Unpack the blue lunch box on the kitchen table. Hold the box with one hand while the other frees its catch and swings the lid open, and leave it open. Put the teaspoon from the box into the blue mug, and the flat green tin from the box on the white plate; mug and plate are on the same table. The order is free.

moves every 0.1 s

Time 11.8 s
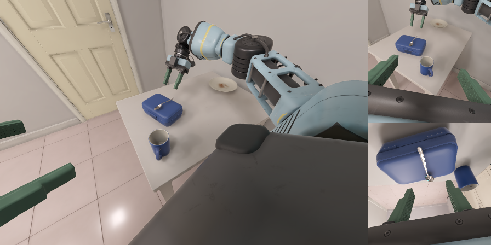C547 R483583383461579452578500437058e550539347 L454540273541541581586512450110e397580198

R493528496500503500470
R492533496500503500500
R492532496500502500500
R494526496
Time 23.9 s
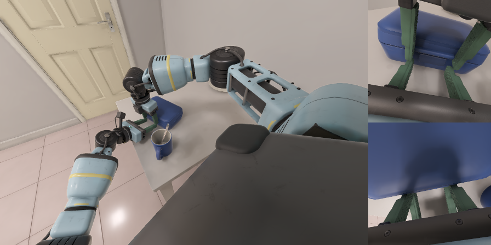C547 R460613354504600506582500442067e533545344 L461618356555533577581500442057e441593237

L505500507
L503499504
L503499502
hold
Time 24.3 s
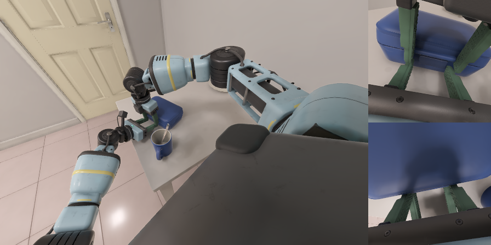C547 R460613355504600506581500442067e534545344 L461618357555533577582500442057e443591239

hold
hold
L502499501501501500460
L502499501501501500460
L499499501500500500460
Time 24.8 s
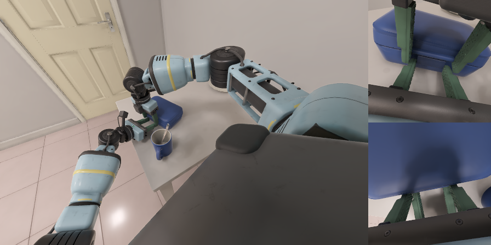C547 R460613355504600506582501442067e534545344 L462618357555532577581500441048e443591239

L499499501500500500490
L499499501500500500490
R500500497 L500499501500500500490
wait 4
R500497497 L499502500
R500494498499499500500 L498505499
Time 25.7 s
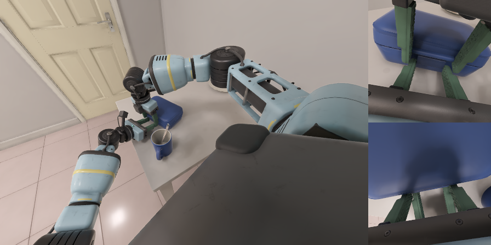C547 R460613355504600506581501442067e534544344 L462618357556532576581500441048e443591239

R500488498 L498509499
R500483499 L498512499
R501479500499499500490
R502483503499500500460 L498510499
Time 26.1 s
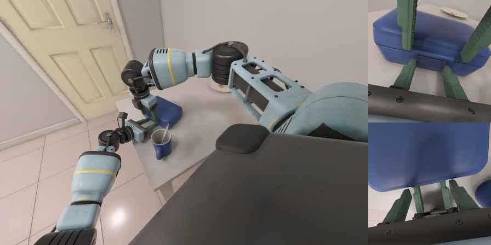C547 R460606355503600505582500443070e534542345 L462618357556530577581500441048e444591240

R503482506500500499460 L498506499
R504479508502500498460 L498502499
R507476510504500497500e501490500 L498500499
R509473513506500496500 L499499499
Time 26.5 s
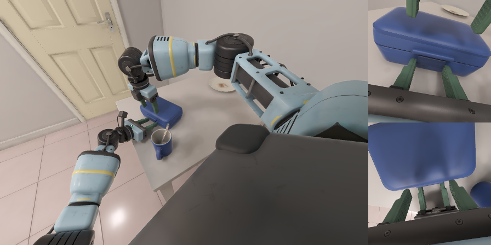C547 R463596358506599509582500443069e536537345 L462618357556532577581500441048e443591239

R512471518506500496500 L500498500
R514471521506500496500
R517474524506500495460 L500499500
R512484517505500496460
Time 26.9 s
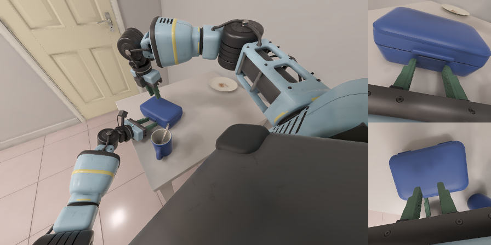C547 R469585367513598518582500443022e538530344 L462617357556533576581500441048e443591239

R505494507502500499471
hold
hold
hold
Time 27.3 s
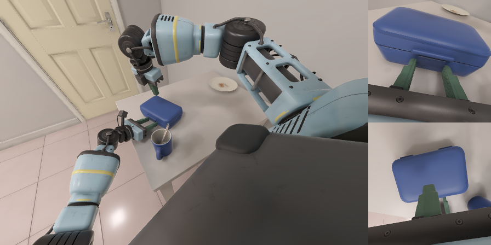C547 R470584368513597519582500443000e539529344 L462617357556533576581500441048e443591239

R497505495499500501540 L500500500
R493511490498500502540
R486520482496500503540
R481528475494501504540
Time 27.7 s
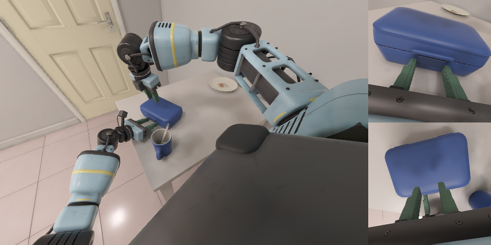C547 R466589364510598515582501443032e537531344 L462617357556533576581500441048e443591239

R480533473494501504540e488517499
R482534476494501504540e489522500
R488533484495500503500
R494530493497500502500
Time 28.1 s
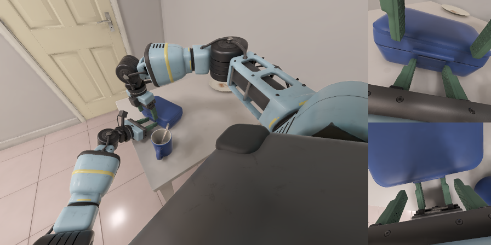C547 R459605354505600506581500442086e533539344 L462617357556533576581500441048e443591239

R500524500
R503517503
R503511504
R502506503
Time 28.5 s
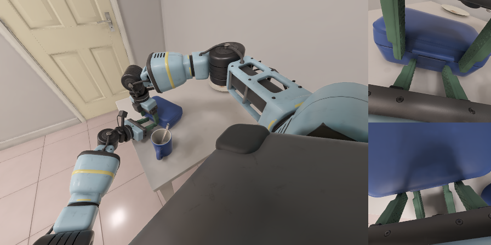C547 R459611355504600506581500442086e533542344 L462617357556533576581500441048e443591239

hold
hold
hold
R501500500500500500460
R501500500500500500460
